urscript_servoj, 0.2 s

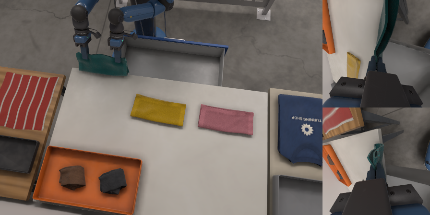R joints -5 -13 130 -3 -85 94, 455 -192 933, 54 0 -84, -84 0 -54, 8. L joints -43 1 117 -21 -92 -53, 452 -15 935, 54 0 -84, -84 0 -54, 7. Torso joints 707. Base. Camera 1047 318 2039, -31 -6 -95, -15 99 -1
servoj([-0.0898, -0.2229, 2.2675, -0.0445, -1.4769, 1.6457]) # right
rq_move(234) # right
servoj([-0.7422, 0.0129, 2.0359, -0.3745, -1.6020, -0.9245]) # left
rq_move(235) # left
set_torso([0.707])
set_base([0.000, 0.000, 0.0000])

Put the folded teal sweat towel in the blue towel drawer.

servoj([-0.1874, -0.2243, 2.3124, -0.0928, -1.5432, 1.7285]) # right
rq_move(238) # right
servoj([-0.7028, -0.0329, 2.1309, -0.3500, -1.6503, -0.9748]) # left
rq_move(239) # left
